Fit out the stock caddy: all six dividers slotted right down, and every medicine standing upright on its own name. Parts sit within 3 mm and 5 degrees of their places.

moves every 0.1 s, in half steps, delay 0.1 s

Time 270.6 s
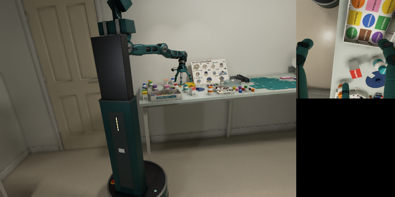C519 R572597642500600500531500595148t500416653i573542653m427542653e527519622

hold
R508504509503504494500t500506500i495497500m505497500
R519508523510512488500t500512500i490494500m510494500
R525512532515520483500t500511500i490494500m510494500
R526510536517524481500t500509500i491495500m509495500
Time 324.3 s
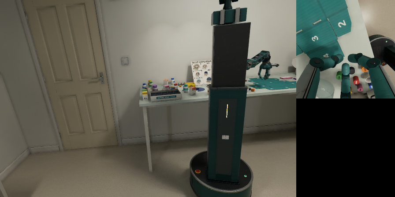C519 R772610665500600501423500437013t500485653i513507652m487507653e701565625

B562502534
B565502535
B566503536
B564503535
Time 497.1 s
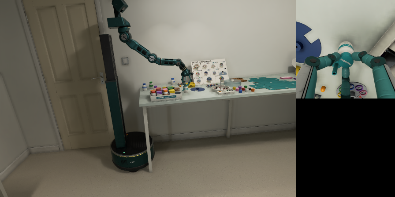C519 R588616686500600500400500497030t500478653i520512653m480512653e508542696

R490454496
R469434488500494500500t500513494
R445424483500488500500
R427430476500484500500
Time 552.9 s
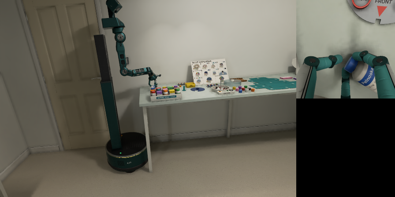C519 R507630750511597521457523413028t500484648i522513652m478513652e429571706

R499496499t500498501i487493494m512493495
R497486494
R496476490
R492466483
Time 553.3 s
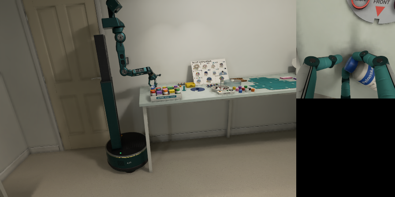C519 R506628749511597521457523413029t500483649i522513652m478513652e429571706

R487460474
R482458467
R480462461
R476470454
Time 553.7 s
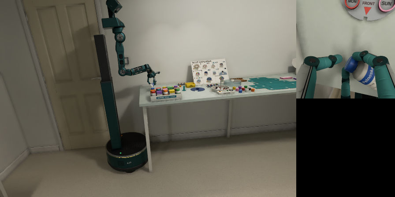C519 R503619743511597521457524413029t500483649i522513652m478513652e425571706

R474478453m512493495
R476486454
R480488458
R483490464
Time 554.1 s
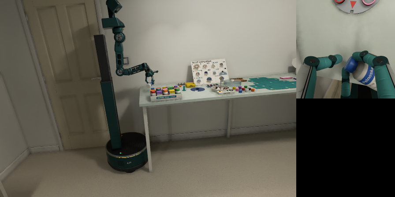C519 R498615733511597521457524413029t500483649i522513652m478513652e419571706

R487490474
R492486486
R496486493
R499492496
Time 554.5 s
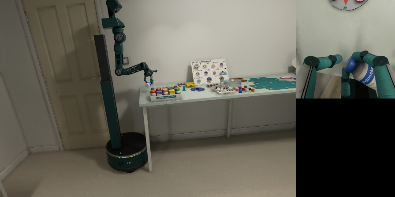C519 R496612728511597521458524413029t500483649i522513652m478513652e417570708

hold
hold
R507526513
R513550526
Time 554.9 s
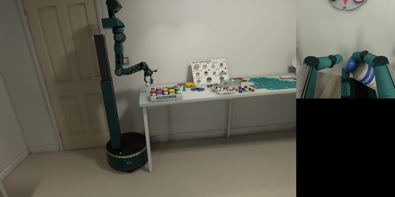C519 R496612728511597521457523413029t500483649i522513652m478513652e417571708

R515560530
R513556526
R508544517
R504530510
